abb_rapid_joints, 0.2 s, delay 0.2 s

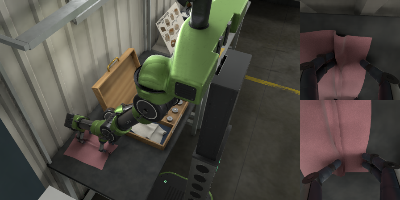R joints -36 12 66 36 -57 115, 445 107 16, 0 -2 -100, -5 -100 2, 49, tips 0 -30 144, 12 36 146, -12 36 146. L joints -6 29 40 42 -72 79, 600 96 16, 1 1 -100, -5 -100 -1, 60, tips 0 32 144, 12 -46 147, -12 -44 146. Torso joints 812. Base. Camera -180 788 1357, 31 -62 -73, -89 -45 0
T_ROB_R: MoveAbsJ [-35.9,12.2,66.3,35.7,-56.9,114.5], vmax, fine, tool0;
T_ROB_R: g_MoveTo 48.5;
T_ROB_R: Set_thumb [0.0,-29.8,144.0];
T_ROB_R: Set_index [11.5,36.1,145.7];
T_ROB_R: Set_middle [-11.5,35.6,145.6];
T_ROB_L: MoveAbsJ [-6.2,29.2,40.3,41.9,-72.0,78.8], vmax, fine, tool0;
T_ROB_L: g_MoveTo 60.1;
T_ROB_L: Set_thumb [0.0,31.9,144.0];
T_ROB_L: Set_index [11.5,-46.3,146.7];
T_ROB_L: Set_middle [-11.5,-44.2,146.4];
Set_torso [812.4];
Set_base [0.0,0.0,0.0];

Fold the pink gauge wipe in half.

T_ROB_R: MoveAbsJ [-35.9,12.2,66.0,36.1,-56.8,114.3], vmax, fine, tool0;
T_ROB_R: g_MoveTo 43.8;
T_ROB_R: Set_thumb [0.0,-30.0,145.0];
T_ROB_R: Set_index [11.5,30.0,145.9];
T_ROB_R: Set_middle [-11.5,31.0,146.6];
T_ROB_L: MoveAbsJ [-6.8,29.7,38.8,43.1,-71.2,78.2], vmax, fine, tool0;
T_ROB_L: g_MoveTo 43.1;
T_ROB_L: Set_thumb [0.0,33.2,144.9];
T_ROB_L: Set_index [11.5,-36.6,146.4];
T_ROB_L: Set_middle [-11.5,-35.2,146.3];
Set_base [0.0,0.1,0.0];
